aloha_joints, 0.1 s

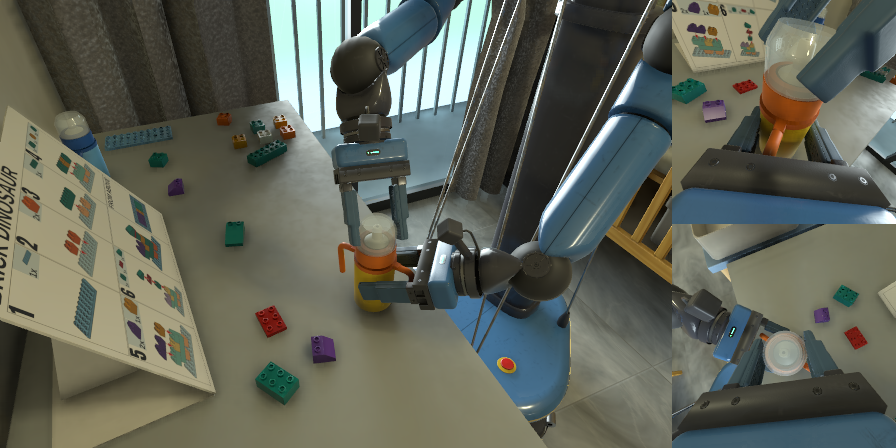R joints -24 6 83 25 -62 134, 501 62 143, 27 52 -81, 89 -45 1, 54. L joints 3 7 43 93 -54 55, 498 57 57, 52 -79 -34, -83 -55 0, 58. Torso joints 815. Base. Camera 811 382 533, -46 -61 -64, -79 61 -2
[0.056, 0.123, 0.756, 1.621, -0.951, 0.961, 0.62, -0.419, 0.111, 1.452, 0.431, -1.084, 2.344, 0.58, 0.815, 0.000, 0.000, 0.000]

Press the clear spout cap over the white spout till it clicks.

[0.054, 0.127, 0.747, 1.626, -0.947, 0.947, 0.92, -0.414, 0.113, 1.445, 0.441, -1.085, 2.339, 0.81, 0.815, 0.000, 0.000, 0.000]
